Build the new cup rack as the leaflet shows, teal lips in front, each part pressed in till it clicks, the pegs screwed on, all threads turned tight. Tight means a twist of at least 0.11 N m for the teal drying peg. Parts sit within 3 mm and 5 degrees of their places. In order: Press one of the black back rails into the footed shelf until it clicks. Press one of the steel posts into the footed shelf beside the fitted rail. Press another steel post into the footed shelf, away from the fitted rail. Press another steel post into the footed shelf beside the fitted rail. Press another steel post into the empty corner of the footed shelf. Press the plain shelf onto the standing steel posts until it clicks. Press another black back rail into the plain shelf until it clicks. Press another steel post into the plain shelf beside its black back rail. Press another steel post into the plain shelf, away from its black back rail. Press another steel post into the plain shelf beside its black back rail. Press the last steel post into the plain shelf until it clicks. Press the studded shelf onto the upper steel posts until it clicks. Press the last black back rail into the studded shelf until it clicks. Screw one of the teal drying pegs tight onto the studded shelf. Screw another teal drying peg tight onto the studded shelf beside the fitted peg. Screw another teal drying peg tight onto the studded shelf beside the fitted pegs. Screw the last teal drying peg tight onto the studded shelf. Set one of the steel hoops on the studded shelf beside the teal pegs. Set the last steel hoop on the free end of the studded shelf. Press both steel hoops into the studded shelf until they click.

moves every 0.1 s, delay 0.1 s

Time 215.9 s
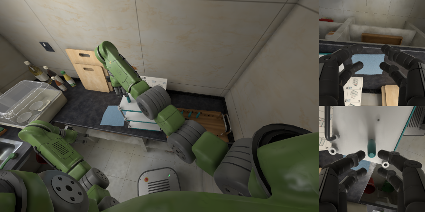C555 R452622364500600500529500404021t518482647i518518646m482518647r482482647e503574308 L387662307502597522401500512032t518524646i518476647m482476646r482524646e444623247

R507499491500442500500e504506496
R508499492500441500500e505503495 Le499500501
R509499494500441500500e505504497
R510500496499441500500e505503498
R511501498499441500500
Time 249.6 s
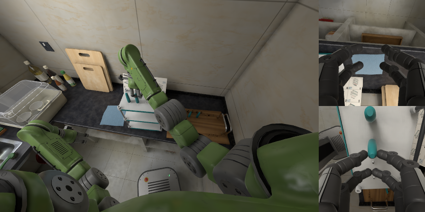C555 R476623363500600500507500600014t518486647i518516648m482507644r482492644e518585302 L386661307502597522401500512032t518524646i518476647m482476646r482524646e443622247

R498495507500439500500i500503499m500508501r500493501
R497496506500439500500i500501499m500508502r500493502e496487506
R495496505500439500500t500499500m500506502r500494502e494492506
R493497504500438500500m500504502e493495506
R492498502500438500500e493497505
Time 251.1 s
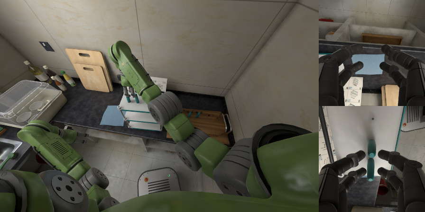C555 R467621363500600500507500400021t518482646i518519646m482518646r482481647e513578304 L387662307502597522401500512032t518524646i518476647m482476646r482524646e443623247

R507499490500439500500e504504495
R508500492500438500500e505503495
R509500494500438500500e505502497
R510501496500439500500e505503498
R510501497500439500500e505503499
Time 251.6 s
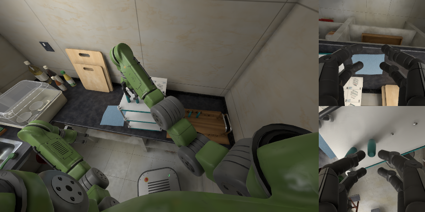C555 R469622359500600500592500461021t518482646i518519646m482518646r482481647e516580300 L386662307502597522401500512032t518524646i518476647m482476646r482524646e443623247

R511503499500438500500e505503499
R511504501500439500500e505501501
R509506502500446500500e504502502
R507505503500456500500e502501503
R504503501500473500500e501500503
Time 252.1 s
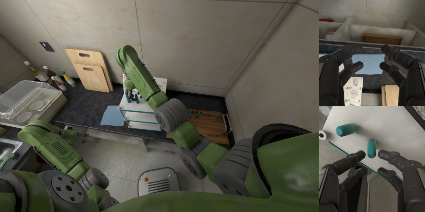C555 R474624359500600500579500562021t518482646i518519646m482518646r482481647e519582299 L386662307502597523401500512032t518524646i518476647m482476646r482524646e443623247

Re500499502
hold
hold
Rt500502500i500498500m500497500r500503500
R502499499500501500500t500504500i500495500m500495500r500506500
R502499499500502500500t500504500
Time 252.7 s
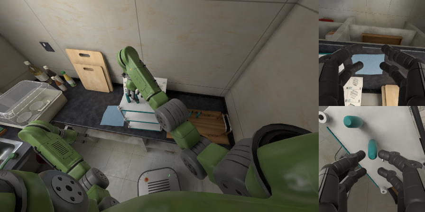C555 R475625360500600500562500578020t518482646i518518646m482518646r482482647e519582299 L386662307502597523401500512032t518524646i518476647m482476646r482524646e443623247

R502500499500502500500t500504500i500495500m500495500r500505500
R501500498500503500500t500499500i500499500m500499500r500502499
R500500498500506500500t500504498i500492497m500493497r500508497
R499499497500519500500t500509496i500485494m500487494r500514494
R497499495500534500500t500513494i500480491m500482491r500518491
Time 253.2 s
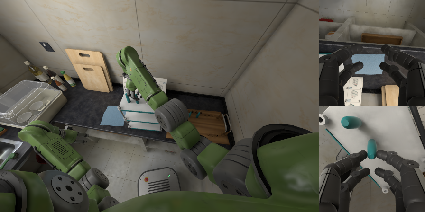C555 R474625360500600500567500575013t518486646i518515647m482512646r482489646e519582299 L386662307502597522401500512032t518524646i518476647m482476646r482524646e443623247

R494499495500548500500t500512495i500482492m500487494r500513493
R492499496500557500500t500513495i500481492m500488495r500512494e493507503
R492499498500561500500e493502503
R492499500500561500500e494499503
R493499502501561500500m500488494e494497504
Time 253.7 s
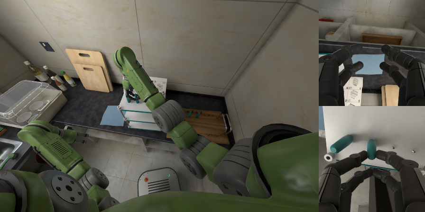C555 R471624359500600500600500499010t518487646i518513646m482506644r482495644e516585300 L386662307502597523401500512032t518524646i518476647m482476646r482524646e443623247

R494499504501561500500e494496504
R495499506500561500500e494499507 Le499499501
R497499507500561500500e494499508
R499499508501561500500e496498507
R501499508501561500500e498496506
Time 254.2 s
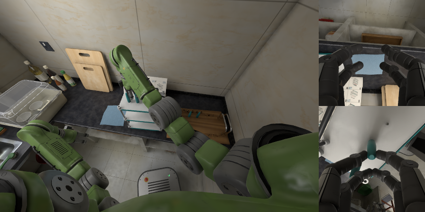C555 R467624361501600500545499411010t518487646i518513646m482506644r482495644e513583303 L387661307502597522401500512032t518524646i518476647m482476646r482524646e444622247

R504499508501561500500e499499508 Le499499501
R506499508500562501500e499501508 Le499498501
R508499507500562501500e501500506
R509499506500561500500e502500505
R511499504500561500500e502500503
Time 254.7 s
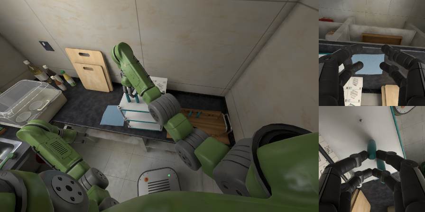C555 R468624366500600500441500419010t518487646i518513646m482506644r482495644e513582306 L387661307502597523401500512032t518524646i518476647m482476646r482524646e444621247

R512499502500561500500e504501501
R512499499500561500500e505500499
R512499497500561500500e505501499
R512500495500561500500e505502498
R511499493500561500500e505500496 Le498503502
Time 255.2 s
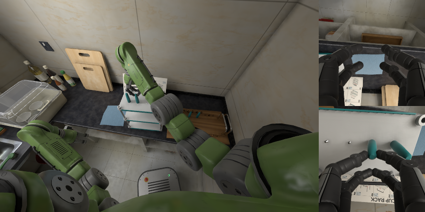C555 R472624367500600500401500515010t518488646i518514647m482506644r482495644e516583306 L387662307502597522401500512032t518524646i518476647m482476646r482524646e444622246

R509499491500561500500e505501495
R508500490500561500500e504502495
R506499489499561500500e503502495
R504499489499560500500e501505495
R502500489500554500500
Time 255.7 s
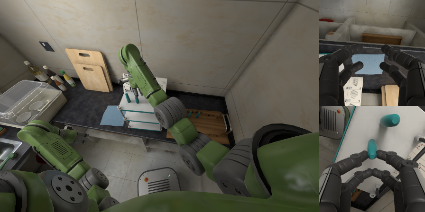C555 R476624364500600500469500595010t518488646i518514647m482506644r482495644e518585303 L387662307502597522401500512032t518524646i518476647m482476646r482524646e444622247

R501499491500544500500i499480490
R500499494500526500500
R501499497500510500500
Ri499481491
R502499498
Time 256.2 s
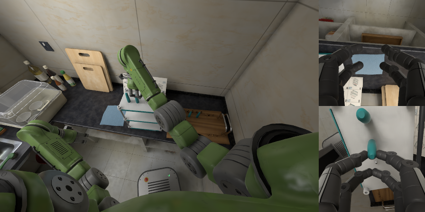C555 R475624361500600500532500595010t518488646i518514646m482506644r482495644e518588302 L386661307502597522401500512032t518524646i518476647m482476646r482524646e443622247

Rt500509496i499485494m500491496r500509496
R501499498500499500500t500503499i500495498m500497499r500503499
R502499499500496500500t500499500i500501500m500501500r500499500
R502500501500484500500t500498500i500501500m500501500r500499500
R503501503500470500500t500498500i500501500m500502500r500498500
R502502505500458500500t500497500i500501500m500502500r500498500
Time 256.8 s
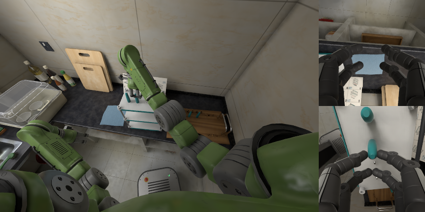C555 R476624362500600500517500599014t518486646i518516647m482508644r482493644e518587302 L386661307502597523401500512032t518524646i518476647m482476646r482524646e443622247

R501502506499451500500t500495500i500504499m500507500r500493500
R499502506499448500500i500505499m500509501r500491501e499487505
R498502506500448501500m500509502r500491502
R497502505501448501500t500498500i500501500m500506502r500493502
R496502504500447500500m500504502
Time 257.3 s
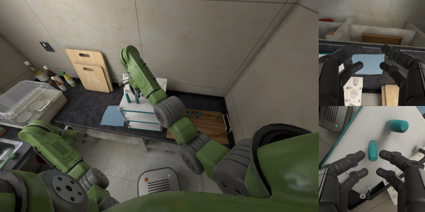C555 R475627365500600499434500575024t518481646i518521646m482517645r482484645e518584304 L386663307502597522401500512032t518524646i518476647m482476646r482524646e444623247

R495501503500447500500r500497501e494496504
R494501502500449501500e494502504
R495502501500454501500m500501500e495501502
R496500500501462500500e496498501
R498500499501477500500e497500500
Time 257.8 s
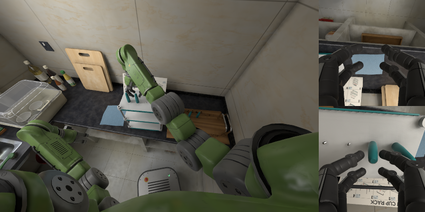C555 R472627367500600499400500497025t518480646i518520646m482520647r482480647e516581306 L386661307502597522401500512032t518524646i518476647m482476646r482524646e443622247

hold
hold
hold
Rt500501501i500498501m500497500r500503500
R502500499500501500500t500504501i500496501m500495500r500505500
R502499499500502500500i500496500m500495500r500505500
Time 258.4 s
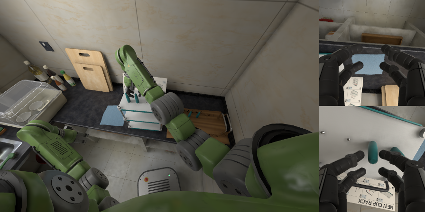C555 R471627367500600500401500483024t518480646i518520646m482520647r482481647e515581306 L386661307502597522401500512032t518524646i518476647m482476646r482524646e443622247

Rt500506500i500494500m500495500r500505500
R502499499500502500500t500506500i500499500m500495500r500505500
R502499499500502500500t500506500m500495500r500505500
R502499499500503500500t500506497i500489496m500492496r500509496
R502500499500505500500t500517491i500471486m500476487r500524487
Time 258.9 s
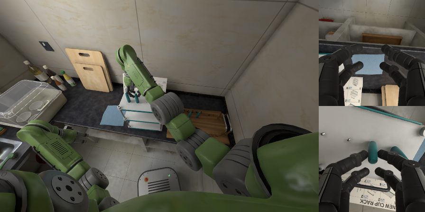C555 R471627368500600500401500486015t518487647i518518647m482512647r482488647e515581306 L387661307502597523401500512032t518524646i518476647m482476646r482524646e443622247

R504500499500514500500t500527484i500458474m500465476r500535476
R506499498500525500500t500529482i500457471m500466476r500533476
R507499498500535500500t500530482i500456471m500466476r500534476
R508499498500541500500
R508499496500544500500
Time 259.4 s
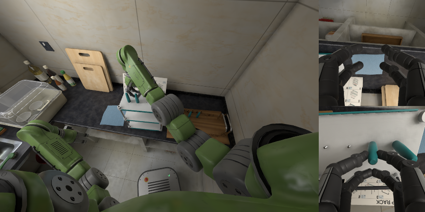C555 R473627367500600500402500520010t518489646i518515646m482505643r482495643e516583306 L387661307502597522401500512032t518524646i518476647m482476646r482524646e444622247

R508499496501544500500e503506498
R507499495500544500500e504501497
R507499494500544500500e504498496 Le499500501
R506499493500544500500e503501497
R506499493500544500500e502504496
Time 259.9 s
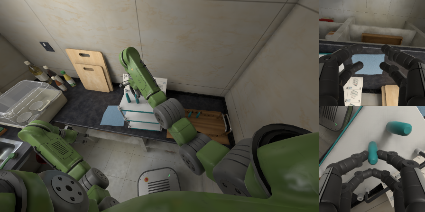C555 R475628365500600500445500584010t518489646i518515646m482505643r482495643e518587304 L387662307502597522401500512032t518524646i518476647m482476646r482524646e444623247

R505499493500539500500
R504499494500532500500
R504499496500520500500
hold
hold
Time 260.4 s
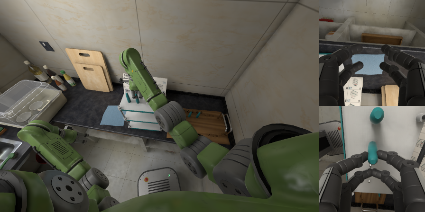C555 R476628362499600500503500600010t516489646i518515646m482505643r482495643e519590302 L387662307502597522401500512032t518524646i518476647m482476646r482524646e444623247

hold
R502499499
hold
Rt503529482i499457471
Ri498457471
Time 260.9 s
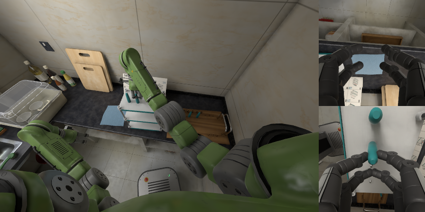C555 R476628362500600500504500600010t516489646i518515646m482505643r482495643e518590302 L387662307502597522401500512032t518524646i518476647m482476646r482524646e444623247

Rt502519490i499471485m500478487r500522487
R504499499500500500500t500503499i500495499m500496499r500504499
R505499499500499500500t500499500i500501500m500501500r500499500
Rt500499500i500501500m500502500r500498500
Rt500499499i500501499m500502499r500497499
Rt500498499i500502499m500503499
Rt501493500i500506500m500509501r500490501
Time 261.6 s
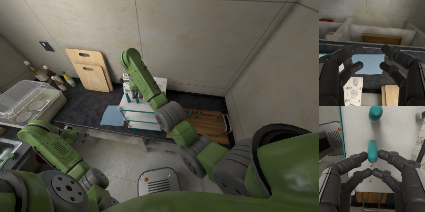C555 R476627363500600500503500600015t516486646i518517647m482508644r482493644e518590303 L387662307502597523401500512032t518524646i518476647m482476646r482524646e443623247

Ri500506500m500511502r500489502
R500499498t502495501i500503501m500510503r500490503
R501495498t502496501i500502500m500508502r500492502
R501485498t501492500i500506500m500510501r500490501
R503477499i500505500
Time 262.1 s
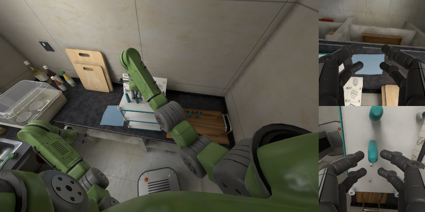C555 R476627362500600500503500600028t518479647i518523647m482519646r482481646e518589302 L386662307502597522401500512032t518524646i518476647m482476646r482524646e443623247

R505476501500498500500t500495500m500506500r500494500
R514482504500494500500
R531491511500486500500i500501500
R547501516500479500500
R558507519500474500500
